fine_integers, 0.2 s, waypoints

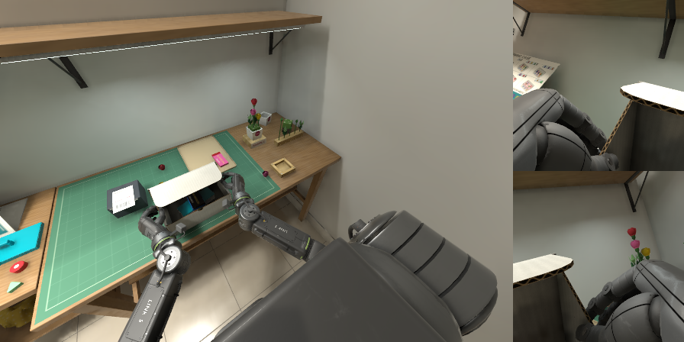R 557 -174 147, 87 37 -32, 48 -78 41, 0, tips 18 32 105, 20 48 106, 4 40 103, -9 36 47, -18 35 43. L 555 71 147, 87 -37 -32, -48 -78 -41, 0, tips 16 -33 104, 16 -47 106, 4 -42 103, -10 -42 101, -23 -41 92. Base. Head -33 47. Camera 117 -44 662, 57 -37 -73, -55 -84 0
55677,-17433,14739,23096,10431,18211,0,1778,3237,10452,2008,4755,10598,440,3972,10265,-889,3590,4673,-1823,3494,4304,55513,7134,14730,-23073,10401,-18080,0,1564,-3323,10372,1643,-4736,10555,402,-4216,10350,-993,-4165,10140,-2323,-4097,9171,0,0,0,-5804,8209

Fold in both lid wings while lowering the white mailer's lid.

55670,-17483,14386,23156,10630,18095,0,995,5336,9473,1762,3573,10119,447,3810,10209,-908,3612,4629,-1754,3407,4281,55547,7152,14319,-23110,10544,-17962,0,864,-5023,9672,1643,-3236,9955,400,-4149,10366,-993,-4150,10139,-2329,-4090,9171,14,-1,-3,-5778,8203
